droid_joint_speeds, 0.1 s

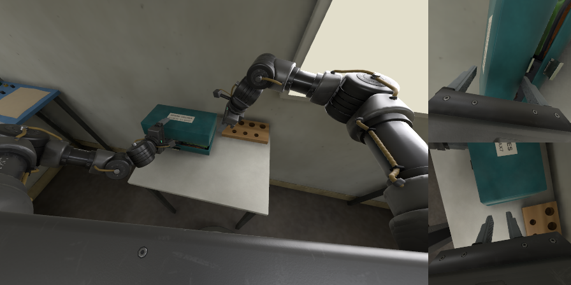R joints 84 11 -89 81 -67 -1 76, 568 12 182, 5 38 -92, 99 -13 0, 28. L joints 63 49 -121 115 49 -54 -28, 568 265 127, 90 -11 -43, -43 6 -90, 96. Torso joints 828. Base. Head 5 55. Camera 122 6 693, 57 5 -82, 9 -100 0

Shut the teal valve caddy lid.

[0.00, 0.00, 0.00, 0.00, 0.00, 0.00, 0.00, 0.74, -0.16, -0.06, -0.01, -0.09, 0.28, 0.12, -0.20, 0.13, 0.000, 0.000, 0.000, 0.00, 0.00, 0.00]
